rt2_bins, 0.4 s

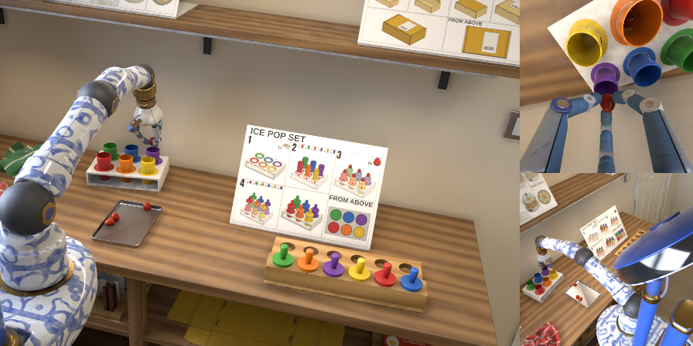R 762 20 131, 27 -1 -96, 65 74 17, 20, tips 0 -16 146, 16 9 147, -16 9 146. Base. Camera -800 -649 957, 86 17 -48, 23 -97 8

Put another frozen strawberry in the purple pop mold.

0 128 128 118 128 128 128 207 128 124 129 132 130 129 124 131 129 128 128 128
